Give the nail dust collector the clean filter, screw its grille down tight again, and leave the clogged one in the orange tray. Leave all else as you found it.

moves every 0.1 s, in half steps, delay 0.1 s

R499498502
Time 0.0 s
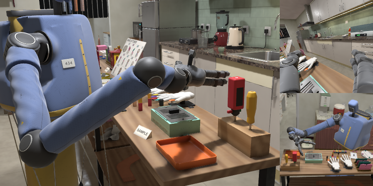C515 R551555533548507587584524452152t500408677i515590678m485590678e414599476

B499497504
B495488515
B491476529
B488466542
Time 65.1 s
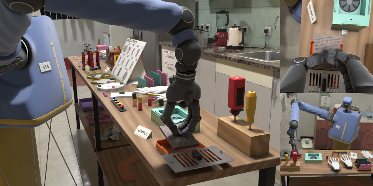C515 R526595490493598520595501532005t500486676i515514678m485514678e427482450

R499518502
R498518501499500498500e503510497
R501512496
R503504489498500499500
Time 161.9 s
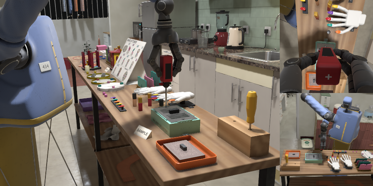C515 R522561565501600502594498533035t500471675i515529677m485529678e443451489

hold
hold
R498512501
hold
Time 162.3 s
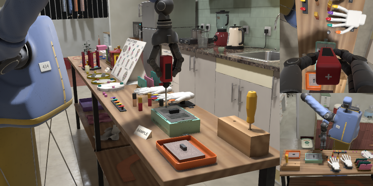C515 R522561565502600502594498533035t500471675i515529677m485529678e443451489

hold
hold
hold
hold
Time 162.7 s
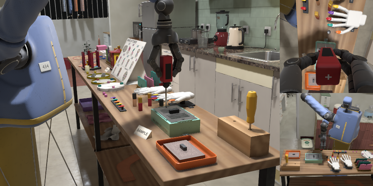C515 R522561565502600502594498534035t500471675i515529677m485529678e443451488

hold
R499512502
hold
hold
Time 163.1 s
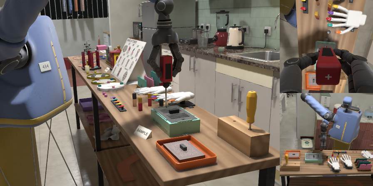C515 R522561565502600502594498534035t500471675i515529677m485529678e443451489

hold
hold
hold
R499502502498500501500
R498492501498498501500
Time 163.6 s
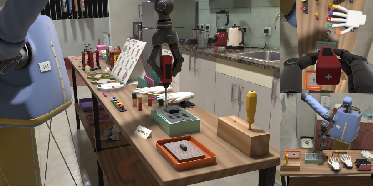C515 R522561565501600502594498533035t500471675i515529677m485529678e443451489

R505476494
R512458486
R529448471
R545452453500502500500e493486506
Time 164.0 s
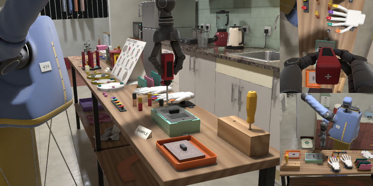C515 R523557563501600502594498534035t500471675i515529677m485529678e441449489

R560466441e500494508
R567482432499502498500e511504507
R570494427e517512508
R570494427499502498500e522514510
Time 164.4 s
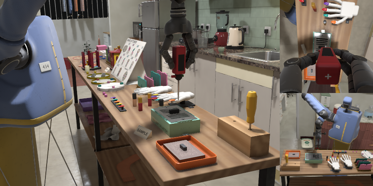C515 R537550549501600502594498533035t500471675i515529677m485529678e442448491

R570494427499504498500e525516513
R570494427e530516518
R570496427498502499500e534518523
R570498427498502499500e540522528
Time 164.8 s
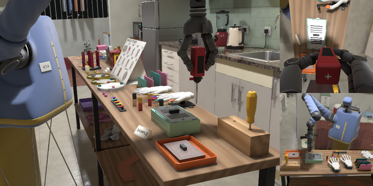C515 R551550534501600503595498532035t500471675i515529677m485529678e446450493

R570498427e543526531
R571498429499502496500e546528534
R564504435
R556510444498502499500
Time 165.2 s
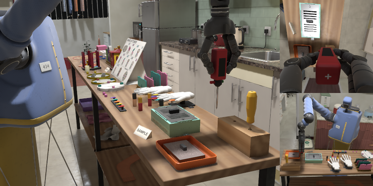C515 R568551516501600503595498530035t500471675i515529677m485529678e456456501

R540514459498502499500
R526514474
R511506488
hold
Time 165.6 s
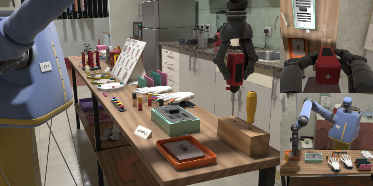C515 R576554507501600502596498529035t500471675i515529677m485529678e461461504

hold
hold
R498506501
R497516497499502498500
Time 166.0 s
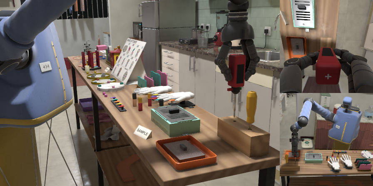C515 R576554507502600502596498529035t500471675i515529677m485529678e461461505

R497520497
R498520501
R497524505
R497530503
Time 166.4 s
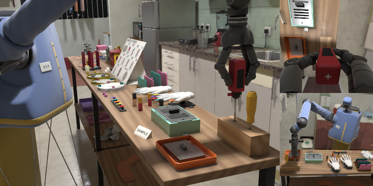C515 R576560507503600502596497528035t500471675i515529677m485529678e461464501

R499536502e510524493
R499540502e512524492
R499536502e512526492
R497528503e510524493
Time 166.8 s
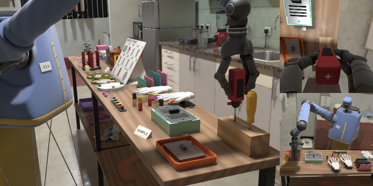C515 R576569507502600502596497528035t500471675i515529677m485529678e462467498

R497520503
R499512502
hold
R497498503
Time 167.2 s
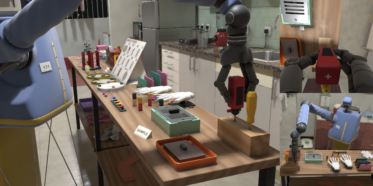C515 R576573507503600502596497528035t500471675i515529677m485529678e462469497

hold
hold
R498498501t500521493i500483495m500482495
Rt500507498i500494499m500494499
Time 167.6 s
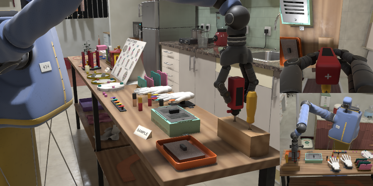C515 R576574507503600502596497528035t500471675i515529677m485529678e462469496

Rt500499500i500501500m500501500
Rt500498500i500502500m500502500
Rt500497500i500503500m500503500
Rt500497500i500504500m500504500
Rt500492501i500507500m500507500
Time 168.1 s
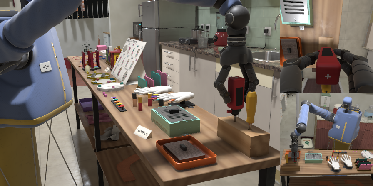C515 R576574507503600502596497528041t500468675i515531678m485532678e462469496

Rt500494501
Rt500495501
hold
R499494502t500496500i500504500m500504500
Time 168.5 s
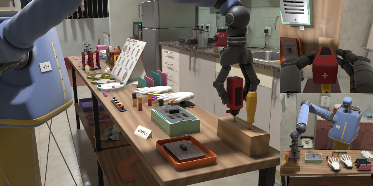C515 R576574507503600502596497528054t500461676i515538678m485538678e462469496

R499478502t500488500i500512500m500512500
R497458503t500488500
R497432505
R497412505
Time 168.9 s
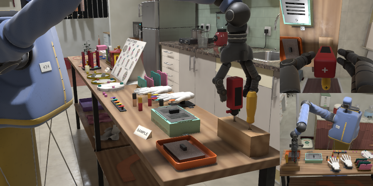C515 R576568507503600502596497528076t500450677i515548678m485548678e461466498

R497400503e502462548
R495400504499500498500e496458543
R489422505497500488500
R479450506493500477500
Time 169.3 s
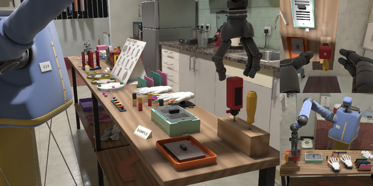C515 R576548507505600501596495528079t500448677i515550678m485550678e456456502

R468468503491500469500
R464476506490500465500
R468482512489500464500
R469482515490500461500e420496421
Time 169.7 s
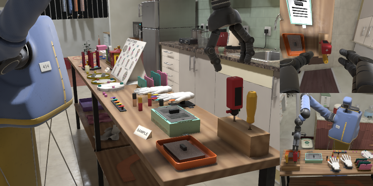C515 R570542507527596494592476529079t500448677i515550678m485550678e438451482

R469484514491500463500e424498429
R467484510491500463500e431504437
R469484509492498465500e440506445
R471486509493498469500e451510454
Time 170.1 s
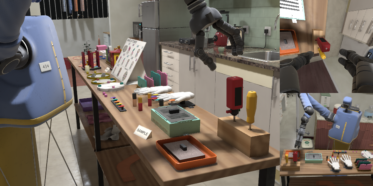C515 R565539509552584487583453532079t500448677i515550678m485550678e422450470

R479488508495500476500e470518461
R488494508495500485500e486524469
R493496504498500492500e496520480
hold
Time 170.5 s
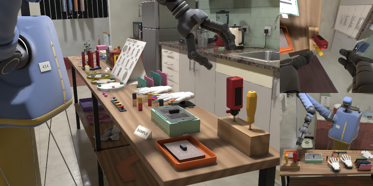C515 R561537510565574484574442534079t500448677i515550678m485550678e417452464

hold
hold
hold
hold
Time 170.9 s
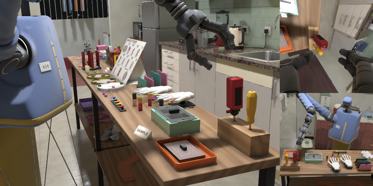C515 R561536510565574484574442534079t500448677i515550678m485550678e417452464

hold
hold
hold
hold
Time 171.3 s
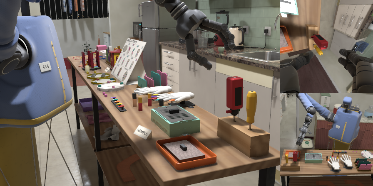C515 R561537510565574485574442534079t500448677i515550678m485550678e417452464

hold
hold
hold
hold
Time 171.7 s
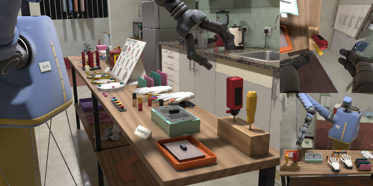C515 R561537510565574485574442534079t500448677i515550678m485550678e417452464

done
